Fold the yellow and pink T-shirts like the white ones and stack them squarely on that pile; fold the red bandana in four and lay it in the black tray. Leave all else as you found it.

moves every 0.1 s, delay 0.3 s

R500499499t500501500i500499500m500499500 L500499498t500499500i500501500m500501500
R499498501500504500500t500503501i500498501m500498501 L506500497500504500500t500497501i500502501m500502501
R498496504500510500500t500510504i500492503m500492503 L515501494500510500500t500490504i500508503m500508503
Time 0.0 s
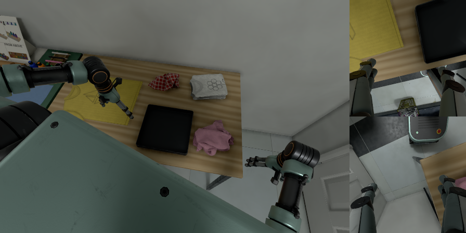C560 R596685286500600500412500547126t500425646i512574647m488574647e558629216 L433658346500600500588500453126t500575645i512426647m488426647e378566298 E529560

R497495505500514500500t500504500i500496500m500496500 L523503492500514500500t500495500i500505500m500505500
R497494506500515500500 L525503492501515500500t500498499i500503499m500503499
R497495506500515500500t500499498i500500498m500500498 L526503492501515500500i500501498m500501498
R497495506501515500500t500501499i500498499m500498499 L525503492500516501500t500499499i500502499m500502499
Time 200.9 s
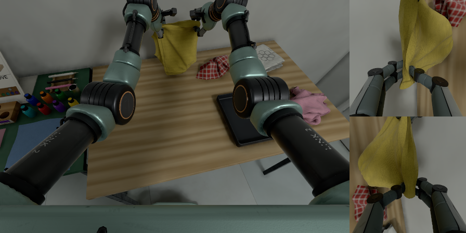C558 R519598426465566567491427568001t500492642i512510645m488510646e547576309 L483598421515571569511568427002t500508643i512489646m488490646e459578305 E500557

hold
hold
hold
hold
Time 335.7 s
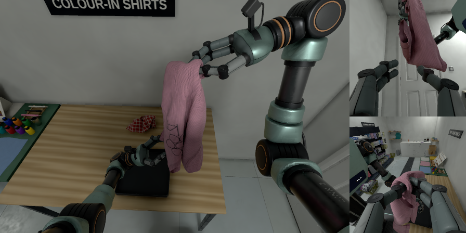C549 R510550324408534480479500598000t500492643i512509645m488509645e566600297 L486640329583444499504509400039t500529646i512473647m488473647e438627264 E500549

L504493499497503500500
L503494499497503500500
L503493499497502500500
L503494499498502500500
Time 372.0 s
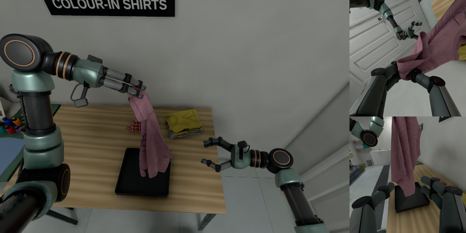C549 R527639324404517523524500597055t500463646i512535647m488535647e588628230 L474572331588547505459570559000t500502641i512495645m488493645e415609284 E500549

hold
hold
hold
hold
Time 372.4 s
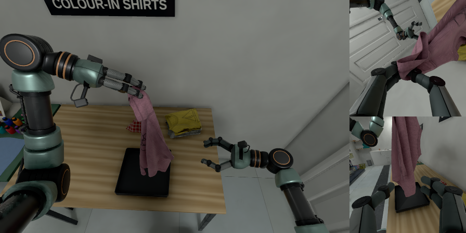C549 R527639324404517523524500597055t500463646i512535647m488535647e588628230 L474572331588547505459570559000t500502641i512495645m488493645e415609284 E500549

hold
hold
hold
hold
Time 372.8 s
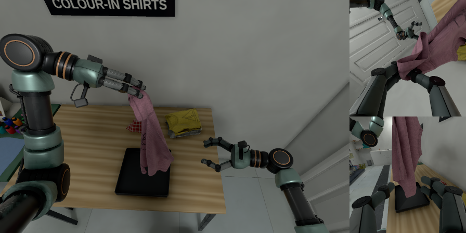C549 R527639324404517523524500597055t500463646i512535647m488535647e588628230 L474572331588547505459570559000t500502641i512495645m488493645e415609284 E500549

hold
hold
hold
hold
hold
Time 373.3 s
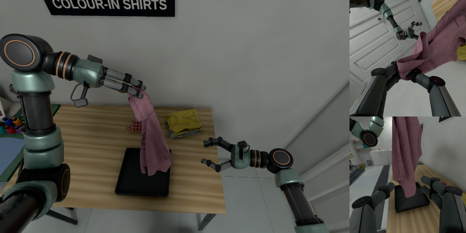C549 R527639324404517523524500597055t500463646i512535647m488535647e588628230 L474572331588547505459570559000t500502641i512495645m488493645e415609284 E500549

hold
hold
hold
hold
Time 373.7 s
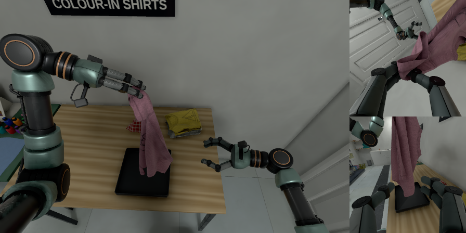C549 R527639324404517523524500597055t500463646i512535647m488535647e588628230 L474572331588547505459570559000t500502641i512495645m488493645e415609284 E500549

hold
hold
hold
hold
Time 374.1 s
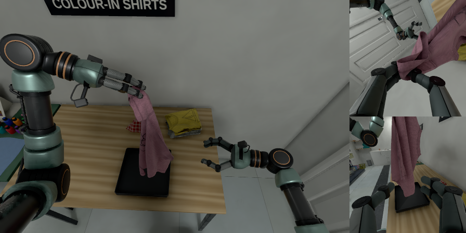C549 R527639324404517523524500597055t500463646i512535647m488535647e588628230 L474572331588547505459570559000t500502641i512495645m488493645e415609284 E500549

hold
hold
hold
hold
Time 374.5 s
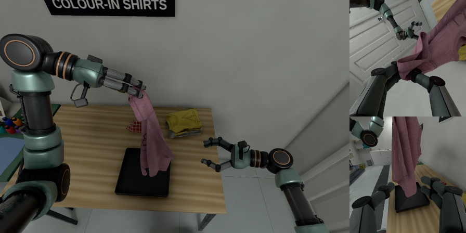C549 R527639324404517523524500597055t500463646i512535647m488535647e588628230 L474572331588547505459570559000t500502641i512495645m488493645e415609284 E500549

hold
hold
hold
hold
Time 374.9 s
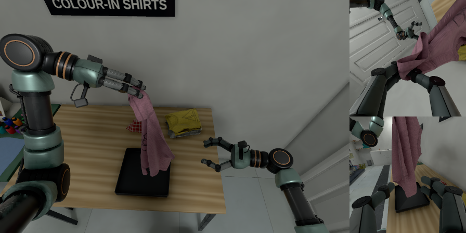C549 R527639324404517523524500597055t500463646i512535647m488535647e588628230 L474572331588547505459570559000t500502641i512495645m488493645e415609284 E500549

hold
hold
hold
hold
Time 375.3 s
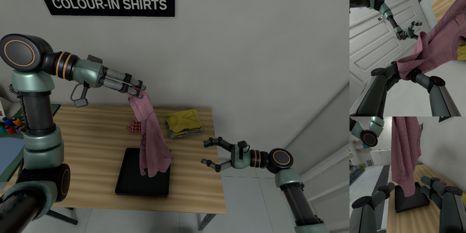C549 R527639324404517523524500597055t500463646i512535647m488535647e588628230 L474572331588547505459570559000t500502641i512495645m488493645e415609284 E500549

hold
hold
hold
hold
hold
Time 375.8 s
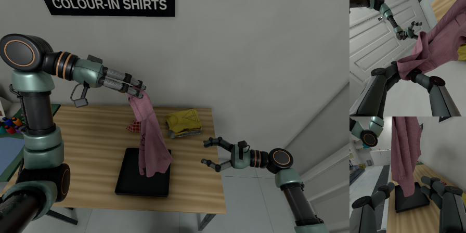C549 R527639324404517523524500597055t500463646i512535647m488535647e588628230 L474572331588547505459570559000t500502641i512495645m488493645e415609284 E500549

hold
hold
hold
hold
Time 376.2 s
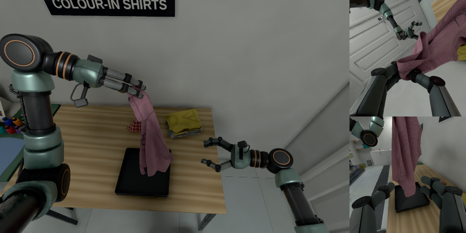C549 R527639324404517523524500597055t500463646i512535647m488535647e588628230 L474572331588547505459570559000t500502641i512495645m488493645e415609284 E500549

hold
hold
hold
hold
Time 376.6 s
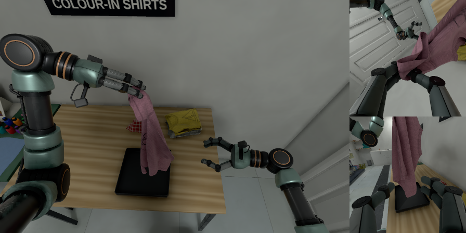C549 R527639324404517523524500597055t500463646i512535647m488535647e588628230 L474572331588547505459570559000t500502641i512495645m488493645e415609284 E500549

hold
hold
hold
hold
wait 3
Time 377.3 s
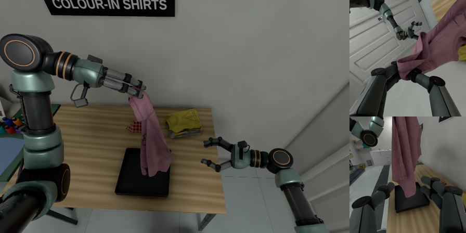C549 R527639324404517523524500597055t500463646i512535647m488535647e588628230 L474572331588547505459570559000t500502641i512495645m488493645e415609284 E500549

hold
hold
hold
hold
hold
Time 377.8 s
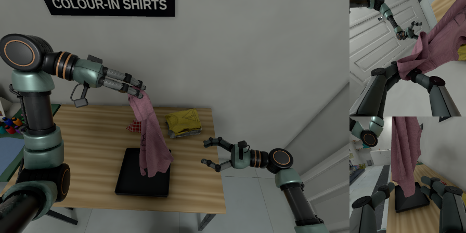C549 R527639324404517523524500597055t500463646i512535647m488535647e588628230 L474572331588547505459570559000t500502641i512495645m488493645e415609284 E500549

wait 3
L500499498507504500500
L500499498513507500500
L500499499516508501500
L500499499516508501500
L500498498516509501500
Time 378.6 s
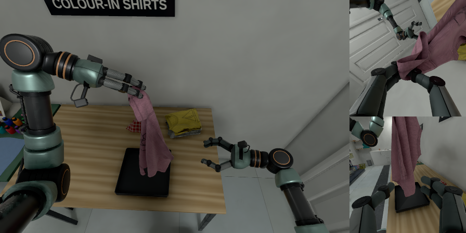C549 R527639324404517523524500597055t500463646i512535647m488535647e588628230 L474572331588547505460569560000t500502641i512495645m488493645e415609284 E500549

L500499498516509501500
L500499499516508501500
L500499499515508500500
L499499498515508500500
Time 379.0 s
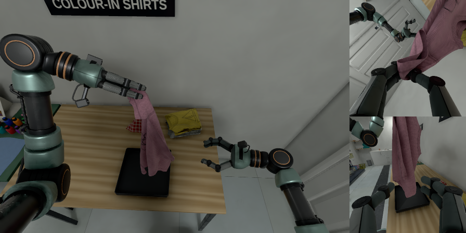C549 R527639324404517523524500597055t500463646i512535647m488535647e588628230 L474572331588547505468551580000t500502641i512495645m488493645e415609284 E500549

L499499498516508501500
L500499498516508501500
L500499499516509501500
L500499499516509501500
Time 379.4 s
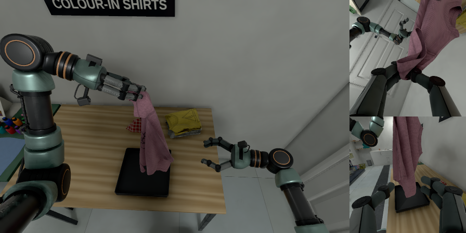C549 R527639324404517523524500597055t500463646i512535647m488535647e588628230 L474572331588547505479531593000t500502641i512495645m488493645e415609283 E500549

L500499498515508501500
L500499498509505500500
hold
hold
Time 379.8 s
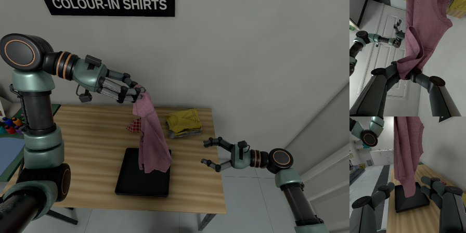C549 R527639324404517523524500597055t500463646i512535647m488535647e588628230 L474572331588547505490508599000t500502641i512495645m488493645e415609284 E500549

hold
hold
hold
hold
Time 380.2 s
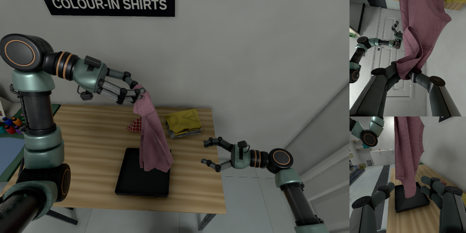C549 R527639324404517523524500597055t500463646i512535647m488535647e588628230 L474572331588547504495500600000t500502641i512495645m488493645e415609284 E500549

hold
hold
hold
hold
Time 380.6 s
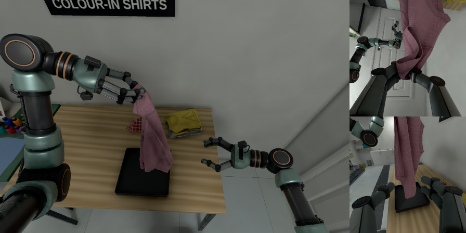C549 R527639324404517523524500597055t500463646i512535647m488535647e588628230 L474572331588547504495501600000t500502641i512495645m488493645e415609284 E500549

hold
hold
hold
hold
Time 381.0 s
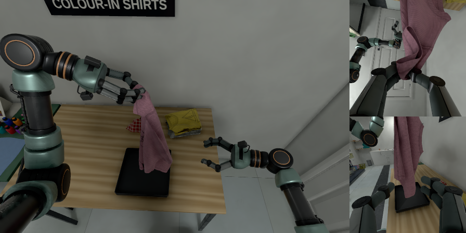C549 R527639324404517523524500597055t500463646i512535647m488535647e588628230 L474572331588547504495501600000t500502641i512495645m488493645e415609284 E500549

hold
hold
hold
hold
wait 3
